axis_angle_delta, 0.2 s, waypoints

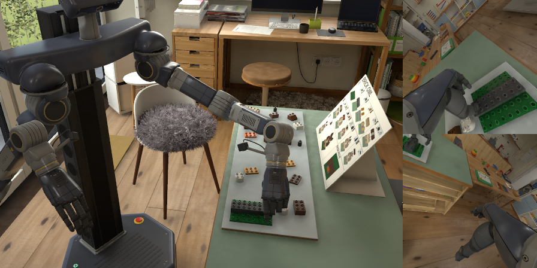R 332 -330 895, 0 0 -100, 100 1 0, 96, tips 15 -12 123, 21 106 124, 4 106 125, -13 107 122, -28 104 102. L 666 95 808, 1 2 -100, -52 86 1, 26, tips 14 -18 124, 16 -74 125, 7 -43 74, -10 -40 66, -22 -39 60. Base. Camera 1083 -692 1601, -56 65 -51, 76 65 0

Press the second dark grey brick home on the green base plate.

right position: 0.2 0.0 0.0; rotation: -0.29 0.96 0.01 0.2
left position: -0.2 0.2 -1.8; rotation: -0.88 0.48 0.02 0.6; gripper: 2.4; thumb: 0.0 -0.2 0.0; index: 0.0 0.0 0.0; middle: 0.0 0.0 0.0; ring: 0.0 0.0 0.0; little: 0.0 0.0 -0.1
base: 0.0 0.0 0.0
